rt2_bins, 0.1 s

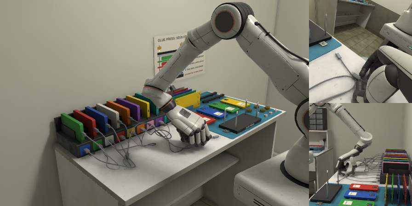R 528 26 1, 6 -24 -97, -91 -42 5, 2, tips 25 49 155, 25 84 157, 9 62 105, -14 57 93, -30 56 84. Base. Camera -288 748 572, 79 -51 -34, -55 -84 -2

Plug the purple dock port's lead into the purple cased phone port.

0 129 127 127 132 130 119 247 128 128 128 128 128 128 128 128 128 128 128 128 128 128 128 128 128 128
